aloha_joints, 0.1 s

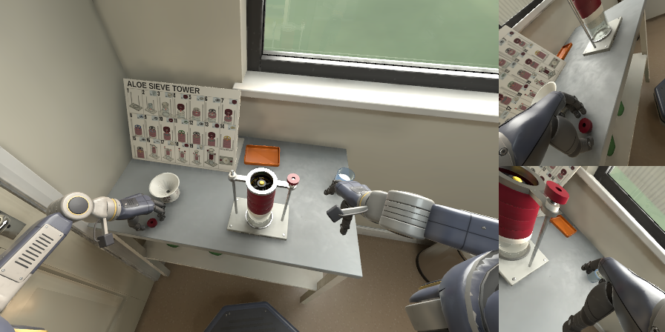R joints 88 86 -121 131 28 -49 69, 366 -268 134, 1 1 -100, 100 0 1, 96, tips 15 -12 123, 24 105 124, 7 106 125, -10 40 66, -22 39 60. L joints 83 55 -103 87 86 -53 -57, 432 278 18, 0 0 -100, -57 82 0, 44, tips 15 -18 124, 23 -76 125, 6 -77 125, -10 -41 66, -21 -39 60. Torso joints 608. Base. Head -5 52. Camera 108 -7 683, 62 -6 -78, -9 -100 0
[1.442, 0.958, -1.798, 1.511, 1.501, -0.921, -0.992, 0.46, 0.015, -0.018, 0.124, 0.023, -0.076, 0.125, 0.006, -0.077, 0.125, -0.010, -0.041, 0.066, -0.021, -0.039, 0.060, 1.527, 1.495, -2.120, 2.281, 0.490, -0.863, 1.200, 1.00, 0.015, -0.012, 0.123, 0.024, 0.105, 0.124, 0.007, 0.106, 0.125, -0.010, 0.040, 0.066, -0.022, 0.039, 0.060, 0.608, 0.000, 0.000, 0.000, -0.089, 0.900]

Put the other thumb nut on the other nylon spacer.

[1.441, 0.958, -1.798, 1.511, 1.501, -0.921, -0.991, 0.45, 0.015, -0.018, 0.124, 0.023, -0.075, 0.125, 0.006, -0.077, 0.125, -0.010, -0.041, 0.066, -0.021, -0.039, 0.060, 1.527, 1.496, -2.119, 2.282, 0.490, -0.863, 1.200, 1.00, 0.015, -0.012, 0.123, 0.023, 0.105, 0.125, 0.007, 0.106, 0.125, -0.010, 0.040, 0.066, -0.021, 0.039, 0.060, 0.608, 0.000, 0.000, 0.000, -0.089, 0.900]
